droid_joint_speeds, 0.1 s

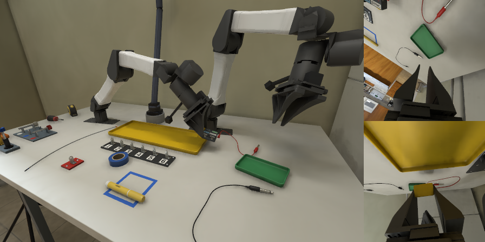R joints 73 52 51 34 85 -11, 229 291 68, 11 68 -73, -99 10 -7, 40. L joints -54 11 88 77 63 -40, 281 514 146, 40 -22 -89, -15 94 -30, 21. Camera 771 382 318, -89 -27 -36, -28 96 -3

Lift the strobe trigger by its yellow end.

[-0.26, -0.66, 0.91, -1.01, -0.41, -0.42, 0.60, 0.00, 0.00, 0.00, 0.00, 0.00, 0.00, 0.71]
